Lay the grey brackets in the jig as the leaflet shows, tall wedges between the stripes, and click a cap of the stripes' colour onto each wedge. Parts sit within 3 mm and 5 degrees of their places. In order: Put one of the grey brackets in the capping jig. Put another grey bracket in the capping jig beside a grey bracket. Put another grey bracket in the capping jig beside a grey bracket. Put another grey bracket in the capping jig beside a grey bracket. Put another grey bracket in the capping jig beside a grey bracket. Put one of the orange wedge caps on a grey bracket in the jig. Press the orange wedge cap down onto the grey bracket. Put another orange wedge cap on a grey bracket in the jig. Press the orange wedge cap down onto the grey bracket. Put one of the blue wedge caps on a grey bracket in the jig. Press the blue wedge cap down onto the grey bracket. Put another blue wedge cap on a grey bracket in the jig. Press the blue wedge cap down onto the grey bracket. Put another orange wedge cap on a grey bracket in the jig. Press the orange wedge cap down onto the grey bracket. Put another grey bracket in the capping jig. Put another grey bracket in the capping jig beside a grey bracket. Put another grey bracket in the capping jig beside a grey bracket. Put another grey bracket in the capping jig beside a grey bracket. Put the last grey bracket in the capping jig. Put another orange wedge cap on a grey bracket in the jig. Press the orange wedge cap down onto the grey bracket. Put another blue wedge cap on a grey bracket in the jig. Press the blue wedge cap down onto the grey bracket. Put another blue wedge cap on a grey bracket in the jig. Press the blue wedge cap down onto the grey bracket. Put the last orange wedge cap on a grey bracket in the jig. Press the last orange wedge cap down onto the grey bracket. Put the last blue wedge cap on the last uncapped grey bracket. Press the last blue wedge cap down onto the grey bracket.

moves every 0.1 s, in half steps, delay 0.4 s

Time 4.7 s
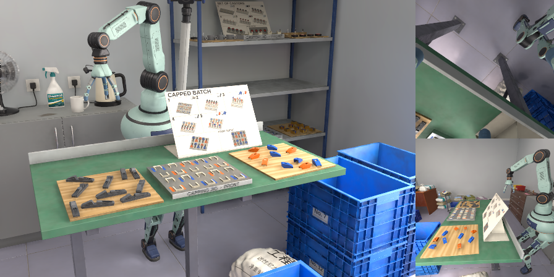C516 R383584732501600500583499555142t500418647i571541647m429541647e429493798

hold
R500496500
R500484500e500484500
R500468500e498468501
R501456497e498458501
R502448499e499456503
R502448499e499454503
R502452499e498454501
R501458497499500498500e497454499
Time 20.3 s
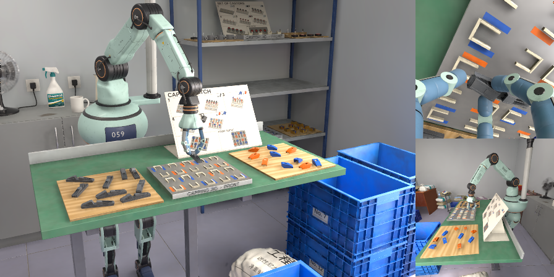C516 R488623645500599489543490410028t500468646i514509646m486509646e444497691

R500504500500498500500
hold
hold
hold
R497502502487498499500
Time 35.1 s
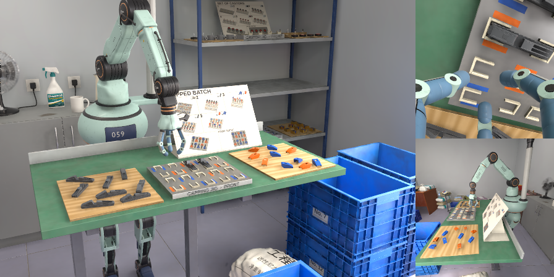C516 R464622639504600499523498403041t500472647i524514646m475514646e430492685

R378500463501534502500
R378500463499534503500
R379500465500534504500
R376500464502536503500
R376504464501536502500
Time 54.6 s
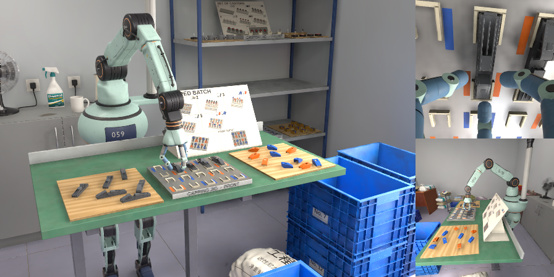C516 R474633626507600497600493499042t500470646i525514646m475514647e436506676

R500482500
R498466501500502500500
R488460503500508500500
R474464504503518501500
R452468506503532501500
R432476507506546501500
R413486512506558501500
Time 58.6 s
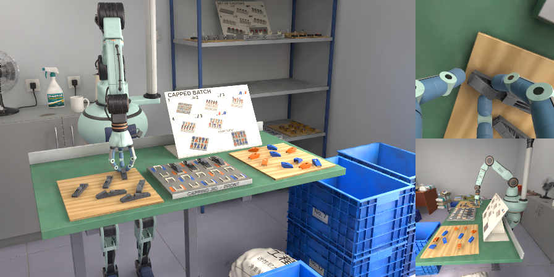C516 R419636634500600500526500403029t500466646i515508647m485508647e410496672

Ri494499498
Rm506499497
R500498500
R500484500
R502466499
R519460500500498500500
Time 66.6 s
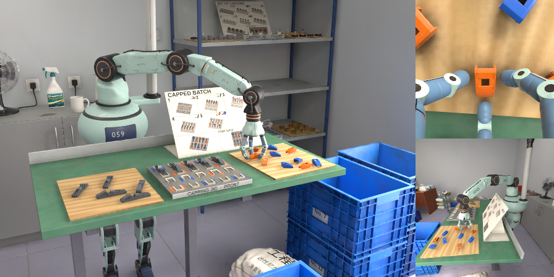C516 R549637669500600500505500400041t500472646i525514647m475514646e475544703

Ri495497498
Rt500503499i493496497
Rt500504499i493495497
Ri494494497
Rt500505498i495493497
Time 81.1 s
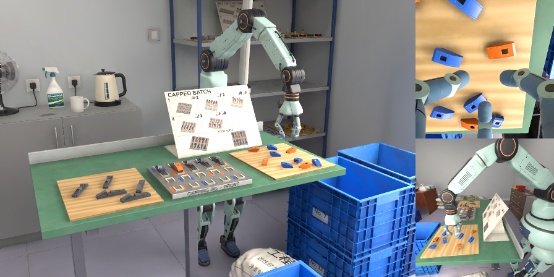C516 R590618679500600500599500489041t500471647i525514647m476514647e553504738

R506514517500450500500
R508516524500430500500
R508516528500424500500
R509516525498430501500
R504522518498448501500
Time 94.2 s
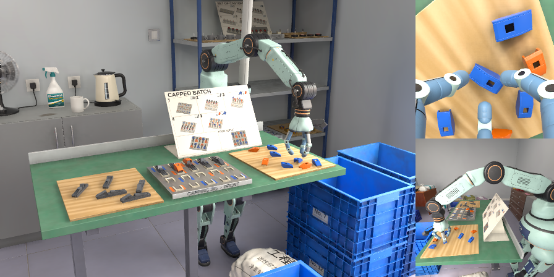C516 R595631657496600494443493418042t500471647i525515647m475514646e558530727

hold
hold
hold
Rt500495500i492495500m508495500
hold
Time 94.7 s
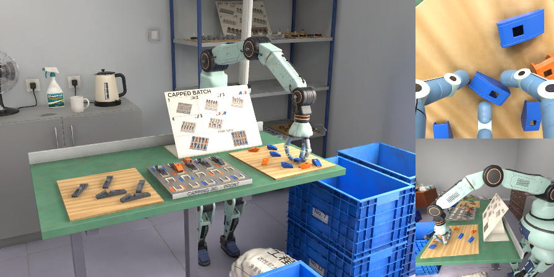C516 R595636658496600494443493418042t500471647i525515647m475514646e559533727

hold
hold
Ri497499500m502499500
Ri496498499m503499500
Ri494498499m504499500
Rm505499500
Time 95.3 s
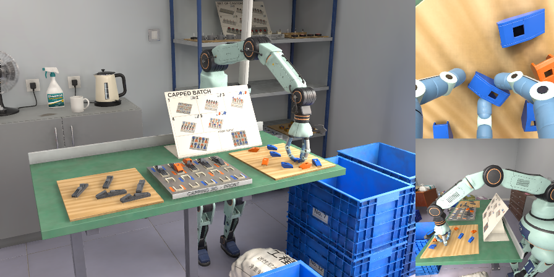C516 R595637658496600494443493418034t500466647i518510647m482510647e559533727

Ri493499498m506500499
Ri493499497m507500498
hold
hold
R500482500
R497464499
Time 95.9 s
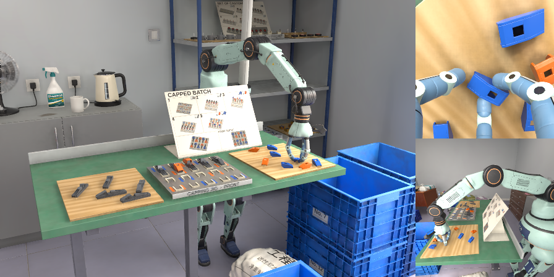C516 R595636658496600494443493418033t500466647i517509647m483509648e559533727

R486458497500498500500
R471460495500494500500
R445462492501488502500
R422462488501482502500
R400470483502478499500
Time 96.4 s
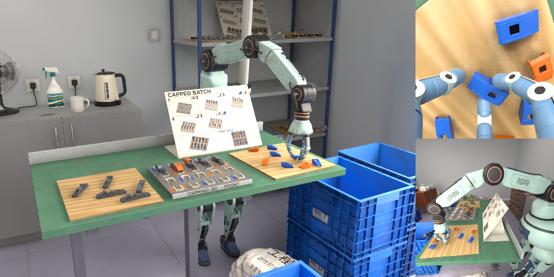C516 R595633658496600494443493418032t500466647i517509647m483509648e558530727

R384480480502476499500
R381490480501476502500
R380496481501476502500
R381500480501474502500
R381500480500474500500
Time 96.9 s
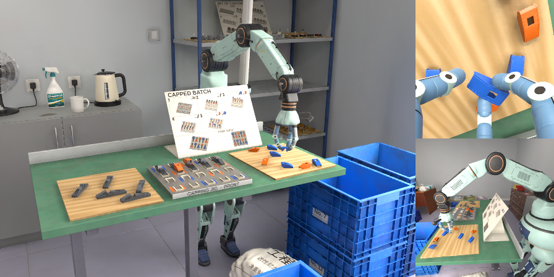C516 R578623655497600494454493411032t500466647i517509647m483509648e548518727

R380500481500476500500
R380498481501476502500
R380500481501474502500
R379500479499474503500
R379500479498476501500
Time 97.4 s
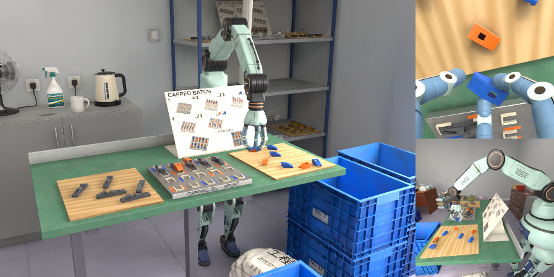C516 R546622649499600494477494403032t500466647i517509647m483509648e531512724

R379500479500474500500
R380500481501474502500
R380502481499474503500
R381500480498476501500
R381500480500476500500
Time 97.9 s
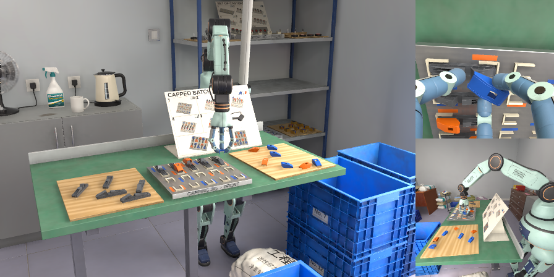C516 R513621644500600494500494400032t500466647i517509647m483509648e514513721

R381500480498474501500
R381502480498474501500
R398504484498478501500
R418506485498484501500
R441514489498490501500
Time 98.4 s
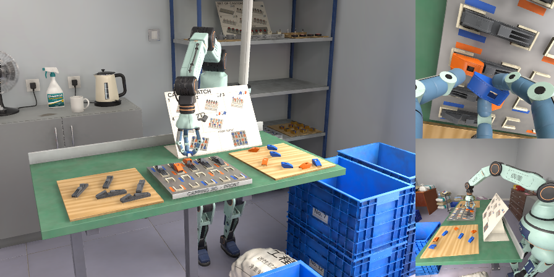C516 R480621638502600494524494403032t500466647i517509647m483510648e497523719

R468524494500494500500
R486522497
R496514498
R500506500498500501500
hold
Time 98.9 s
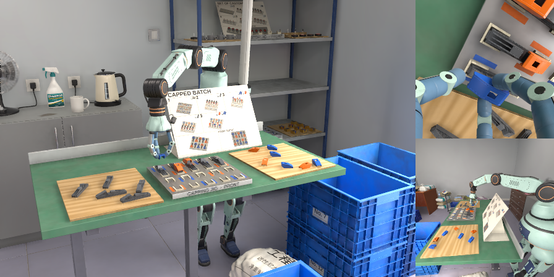C516 R455623634503600494541493409032t500466647i517509647m483510648e482542718

hold
hold
R502508499500506500500
R504516500498512501500
R503518501
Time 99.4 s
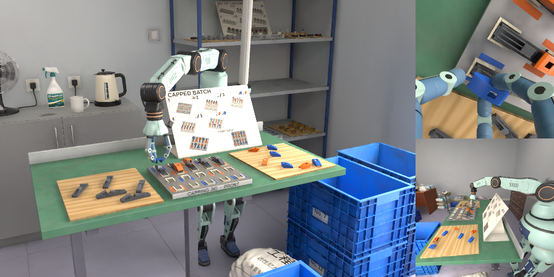C516 R454626634503600493543493410032t500466647i517509647m483510648e481547718

R500514500
R500512500
R500510500
hold
hold
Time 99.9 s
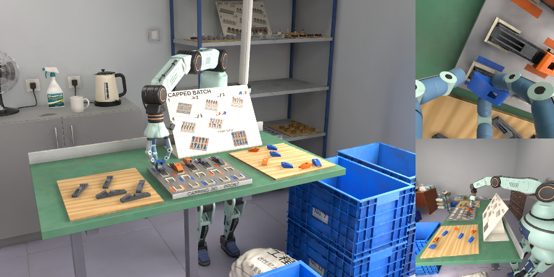C516 R454629634502600492538492408032t500466647i517509647m483510648e482546718

hold
Rt500505500i508505499m491505500
Ri507504498m492505499
Ri507504498m492504498
Ri507504500m495503499
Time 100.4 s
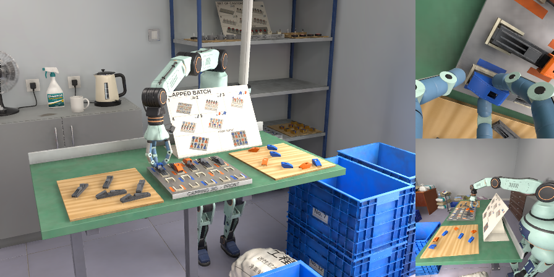C516 R454631634502600493538492408032t500466647i517509647m483510648e482548718

Ri503502501m499501500
Ri501501502
hold
hold
hold
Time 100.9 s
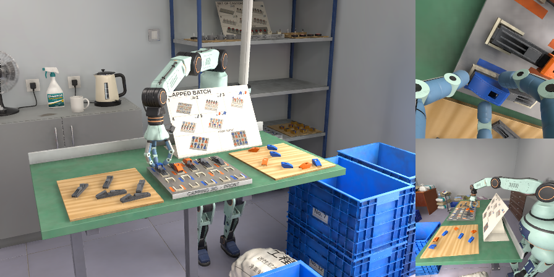C516 R454631634502600492538492408041t500471647i524513645m475514646e482548718

R500488500
R501476497
R508476483494498506500
R517484466490496511500
R518492465490496511500
R513502475493496507500
R506508487
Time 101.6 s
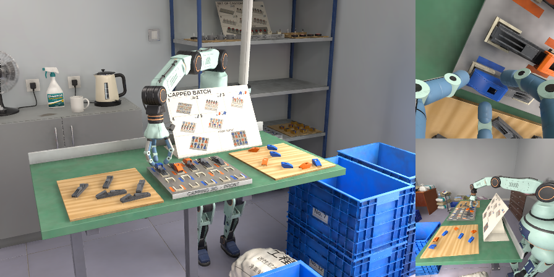C516 R454628633502600492538492408042t500471647i525514647m475515647e482546718

R501514497
R500520500
R499530498
R501530497
Rt500497503
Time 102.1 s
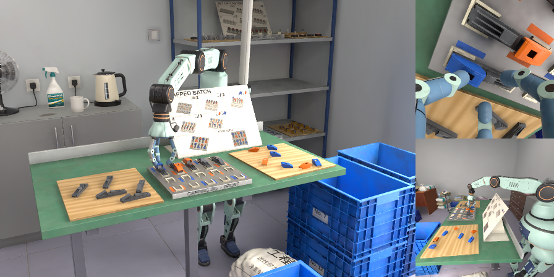C516 R457627627496599486541489410042t500471647i525514647m475515647e486546716

Rt500495504
Rt500493506
R501522494
R501506497499500498500t500491505
R502486499500502500500t500490503
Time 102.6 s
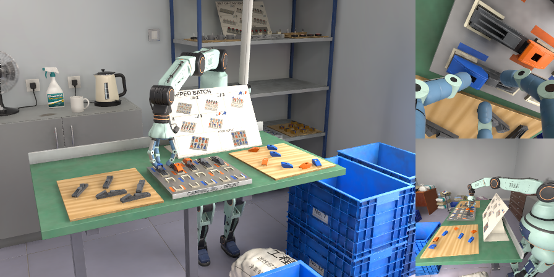C516 R457628627495599486541490410040t500474645i525514647m475515647e486548716

R510474501499506498500t500490501
R527464502498514497500t500500497
R554476507500526496500t500505497
R576492509500536493500t500506498
R598500510501546490500t500504499
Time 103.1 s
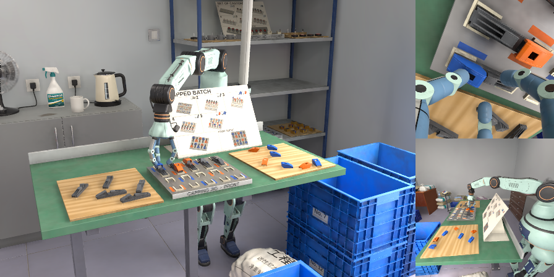C516 R457626627494599488541491409044t500467650i525514647m475515647e486546716

R609500512501552490500t500503499
R617500514502554492500
R616500512502554492500
R616500512502556492500
R614500513502556492500
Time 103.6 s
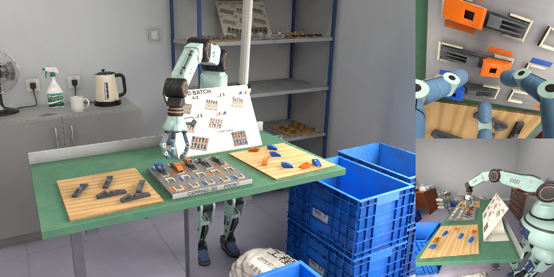C516 R474621629496599488514489402043t500470647i525514647m475515647e495532716

R614500513504556491500
R618500511504556491500
R616502512503556493500
R616502512503556493500
R616500512503556493500
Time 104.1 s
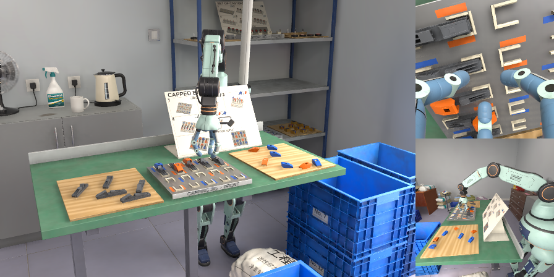C516 R505622633497600491463491408042t500471647i525514647m475515647e511524717

R616500512505556492500
R613500512503556493500
R616502512503556493500
R616508512504556495500
R614514513506556494500
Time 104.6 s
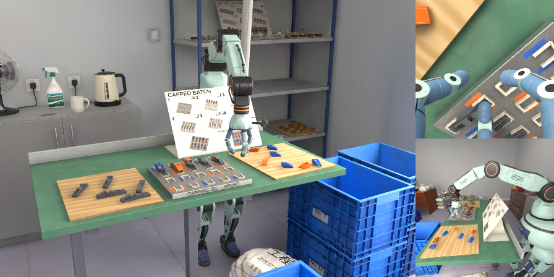C516 R537622636499600495421496439042t500472647i525514647m475515647e526524718

R599522511504548495500
R579528510502538496500
R554532507503528498500
R533530503502516499500
R514518500499506498500
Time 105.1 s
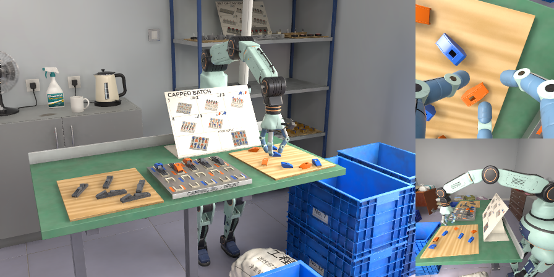C516 R568623640502600498401502487042t500472647i525514647m475515647e541533719

R504504500499502498500
hold
hold
R500516500
R502528499500498500500
